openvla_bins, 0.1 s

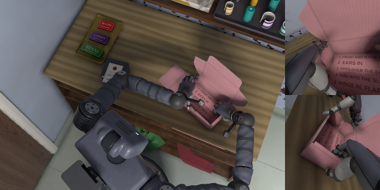R 388 104 1797, 6 28 96, -66 -71 24, 25, tips 16 29 123, 21 68 125, 4 71 125, -12 72 122, -28 70 109. L 252 -1 1817, 27 34 90, -26 93 -27, 96, tips 15 36 106, 21 -129 107, 3 -131 108, -12 -131 104, -31 -124 85. Base. Camera 1749, -4 -38 -92

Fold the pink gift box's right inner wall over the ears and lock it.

128 129 128 135 136 125 14 127 129 128 128 126 128 128 128 128 128 128 128 128 128 128 128 128 128 128 128 128 255 128 128 128 128 128 128 128 128 128 128 128 128 128 128 128 128 128 128
